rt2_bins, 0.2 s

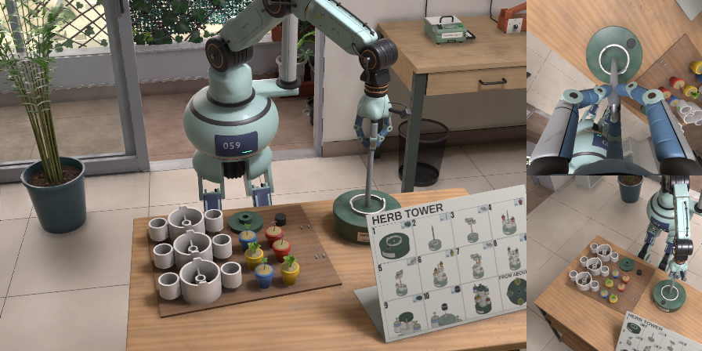R 518 320 276, 0 0 -100, 23 -97 0, 10, tips 0 -13 146, 12 5 146, -12 8 146. Base. Camera 2030 -200 1142, -85 12 -52, 16 99 -2

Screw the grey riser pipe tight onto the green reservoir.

0 129 128 128 128 128 49 255 128 128 128 128 128 128 127 128 128 128 128 128
